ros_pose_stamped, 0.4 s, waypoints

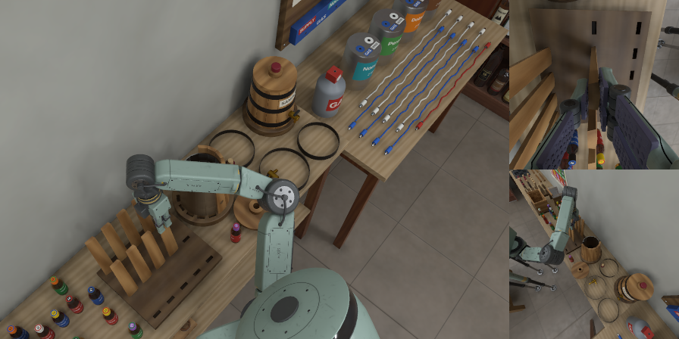R 588 180 180, -13 -7 -99, -85 -51 15, 10. Base. Camera -23 193 1496, 46 -21 -86, -33 -94 6
pose: {position: {x: 0.5884, y: 0.1796, z: 0.1795}, orientation: {x: 0.867, y: -0.493, z: -0.037, w: 0.064}}
gripper: {position: 0.0100}
base: {forward: 0.0000, left: 0.0000, turn_left: 0.000}

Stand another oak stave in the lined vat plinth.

pose: {position: {x: 0.5871, y: 0.1787, z: 0.1992}, orientation: {x: 0.867, y: -0.493, z: -0.037, w: 0.059}}
gripper: {position: 0.0000}
base: {forward: 0.0001, left: -0.0002, turn_left: 0.000}
